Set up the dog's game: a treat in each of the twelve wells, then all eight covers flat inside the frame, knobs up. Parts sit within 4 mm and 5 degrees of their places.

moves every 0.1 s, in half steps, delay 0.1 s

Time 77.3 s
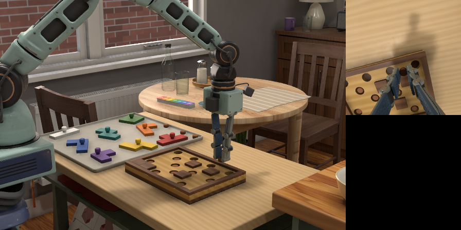C517 R532629577500600500564500423018e460512560

R513510485e509510494
R503502495e503502499
Re499498502
hold
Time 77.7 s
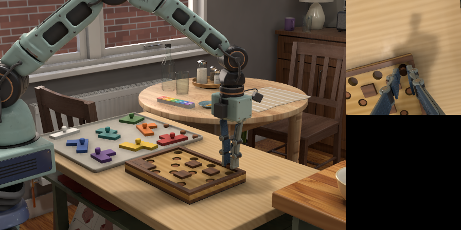C517 R536631572500600500564500423018e463514558

R499502502502500501500
R499508502
R500512500
R502514501
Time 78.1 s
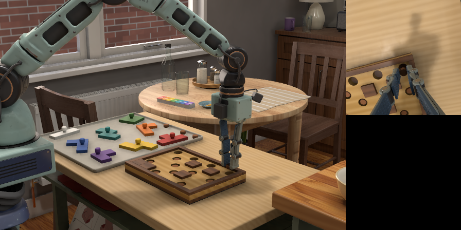C517 R536632572500600500564500423018e463515558

R500512500
R500508500
R500504500500500500510
R500502500500500500507
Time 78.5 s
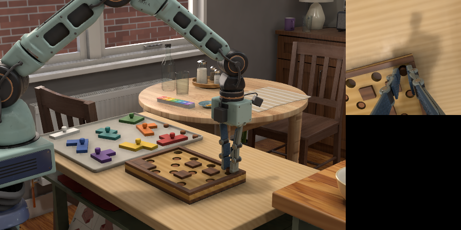C517 R536634572500600500564500423018e464516558

R500500500
hold
R499500502
R496490517
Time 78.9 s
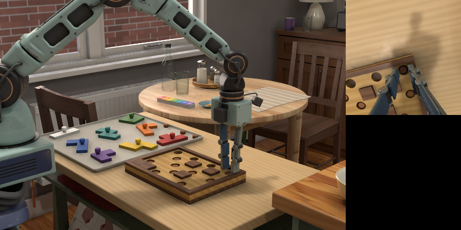C517 R536634572500600500564500423025e464516558

R490480537
R481480567
R473488590500500500504
R469496602
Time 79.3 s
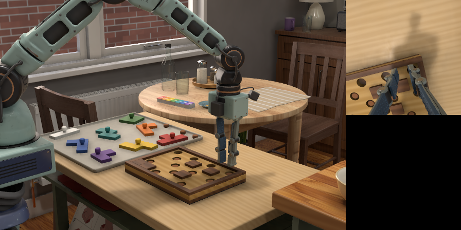C517 R534631580500600500564500423025e462514562

R469500607
R469500607
R467500606
R467500606500500500500
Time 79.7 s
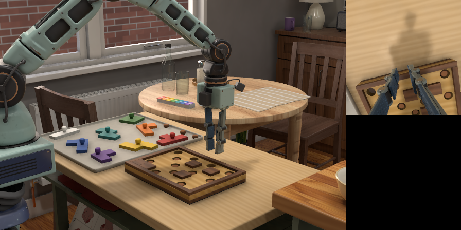C517 R527631603500600500564500423027e459513573

R469500607
R469500607
R469500607
R469502607
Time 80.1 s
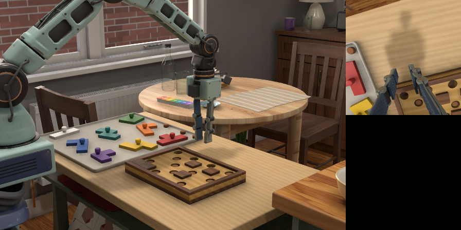C517 R520631626500600500564500423029e457516585

R469502607
R468500604
R469500607
R471512604
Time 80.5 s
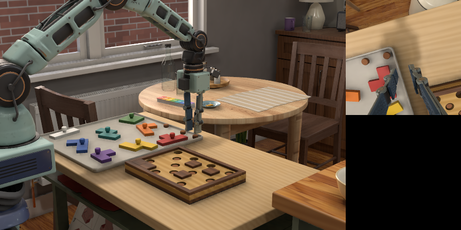C517 R513631649499600499564500423029e454522597

R471522596
R477524574
R487520547
R495510521501502498500
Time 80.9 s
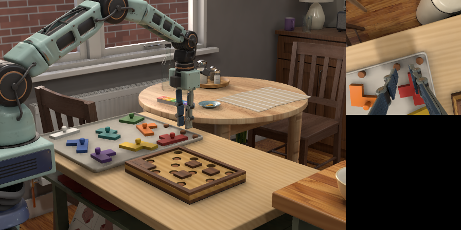C517 R506634670499600499564500423029e452532609

R498504506
hold
hold
hold
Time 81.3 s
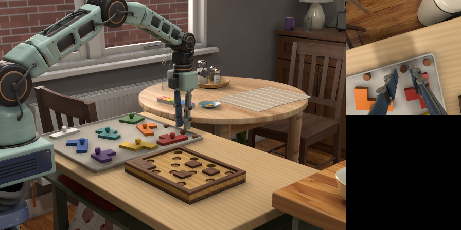C517 R506636672500600499564500423029e452534611

hold
R500508500
R500516500
R498520499
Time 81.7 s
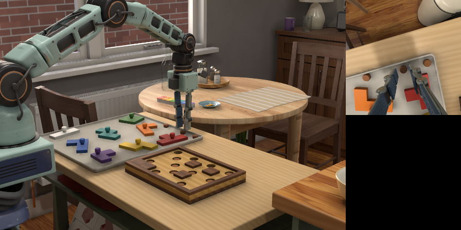C517 R506636672500600500564500423029e452534611

R498518499
R500512500
R500506500502500501486
hold
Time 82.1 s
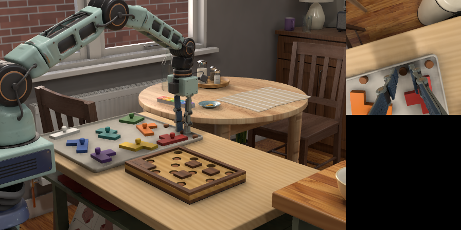C517 R506640672500600500564500423029e452536611

R500500500
hold
R500498500
R503488485
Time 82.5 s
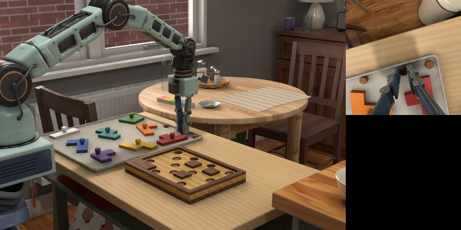C517 R506640672499600500564501423018e453536611

R507472464500500500495
R515454435
R519444411
R520456400
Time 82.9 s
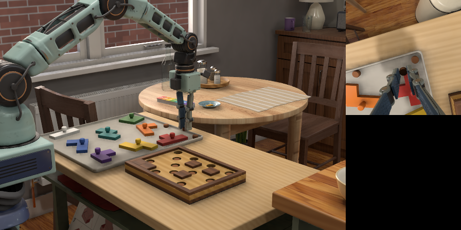C517 R508633662500600501564501423018e453528606

R522476396
R522492396497498501500
R522496396
R522498396
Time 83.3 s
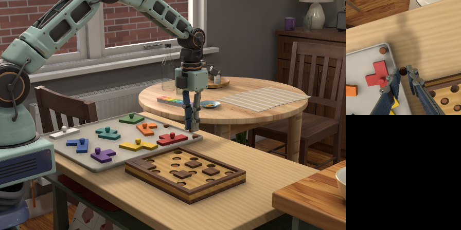C517 R512628639500600500564500423018e453516592

R523500398
R523502395
R523500395
R521500394
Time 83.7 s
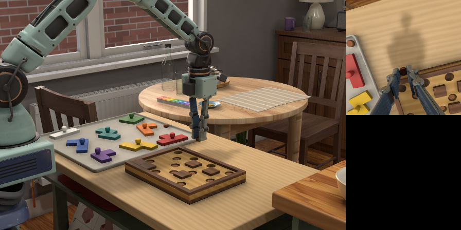C517 R517628617500600500564500423018e454511581

R522500396
R522504399
R521508408
R515512428
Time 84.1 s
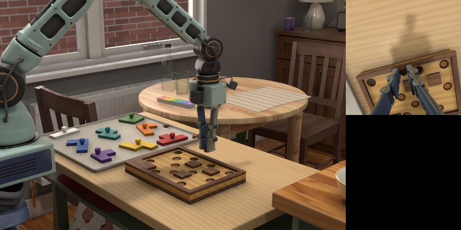C517 R522629594500600500564500423018e455508570

R509514455
R505510479497500501500
R502504494
hold
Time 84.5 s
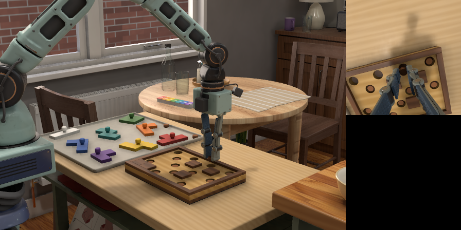C517 R524631586500600500564500423018e457509566

hold
R500510500
R500522500
R500524500
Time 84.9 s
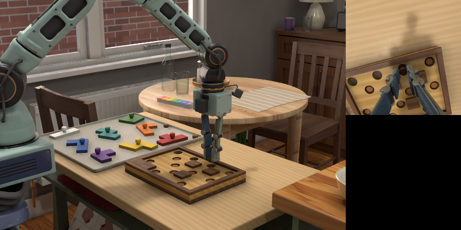C517 R524632586500600499564500423018e457509566

R499520502
R499510502
R500504500501500498510
R500502500503500499507
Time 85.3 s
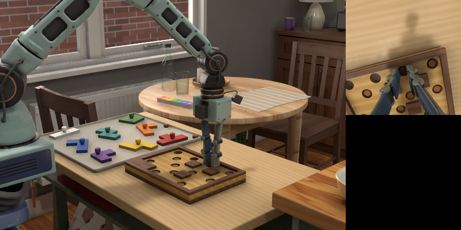C517 R524636586500600499564500423018e459511567

R500500500
hold
R500498500
R500486500
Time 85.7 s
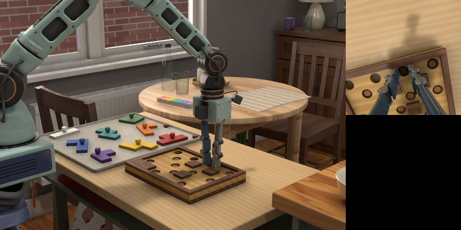C517 R524636586500600500564501423025e459511566

R499474504
R493468524
R485472548
R476484571
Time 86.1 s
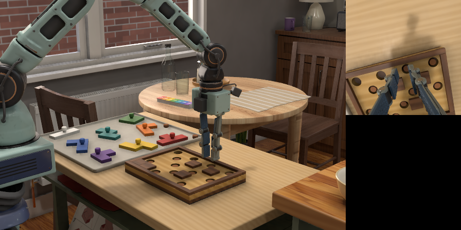C517 R523631589500600501564501423025e456509566

R471496589497500501504
R467500599
R467500599500500500500
R468500597
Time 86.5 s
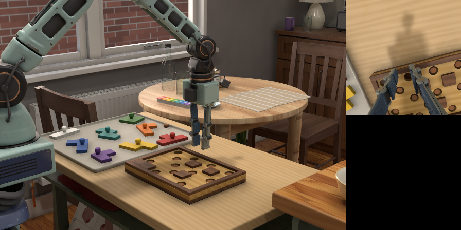C517 R517629606500600499564500423029e453508575

R468502597
R469502600
R467500599
R468498597
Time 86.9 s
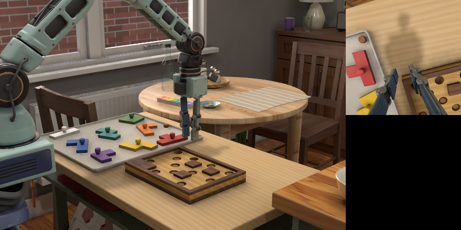C517 R510630630500600499564500423029e451510586

R468500597
R470502598
R470502598
R468500597
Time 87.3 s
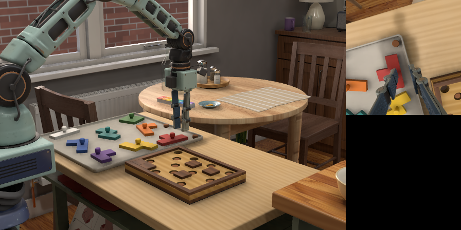C517 R503630652499600499564500423029e449515597

R468500597
R467500599
R469504600
R469516595
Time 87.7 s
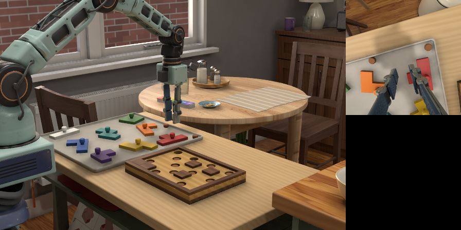C517 R495629673499600499564500423029e446524608

R471526589
R478528568
R486522542
R494512520503502499500
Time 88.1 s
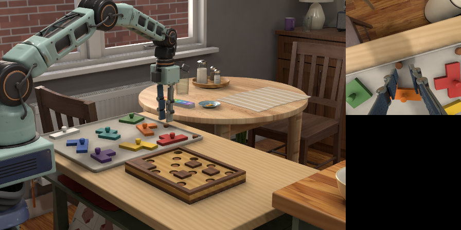C517 R490634690499600499564500423029e444537620

hold
hold
R503500499
hold
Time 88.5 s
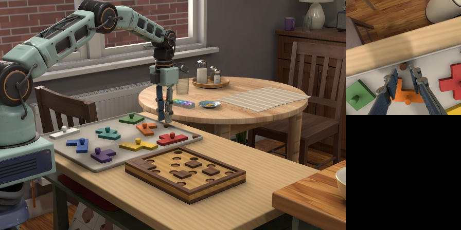C517 R489635691499600500564500423029e444540621

R500502500
R500508500
R500516500
R500520500500498500500
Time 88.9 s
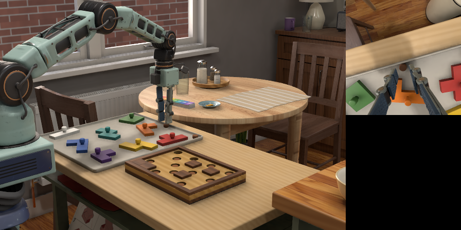C517 R489637691499600500564500423029e444540621

R500518500
R500512500
R500506500500500500486
hold
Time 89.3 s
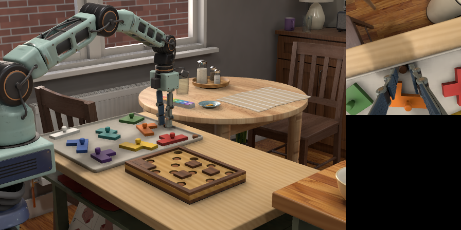C517 R489640691499600500564500423029e444542622

hold
hold
R502498497
R504486483
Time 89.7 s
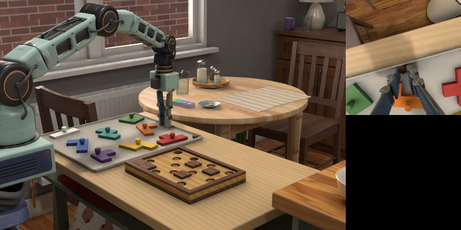C517 R489640691499600500564500423018e444542622

R508472467500498500496
R514454440500494500500
R520444417500492500500e510418439
R523454402499492502500
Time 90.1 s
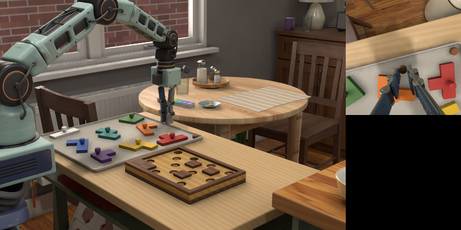C517 R492633682500600500567500425018e445533617

R521476401499492502500
R523492402499492502500
R523498402497492501500
R524500400497492501500
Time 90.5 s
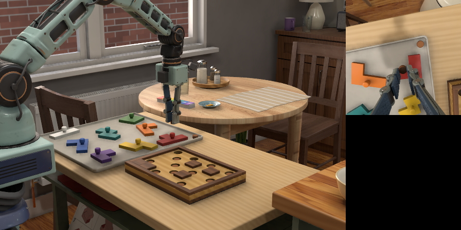C517 R497628660500600501571501429018e446518602

R523500402499492502500
R523498402499492502500
R523500402498492499500
R523500402498492499500
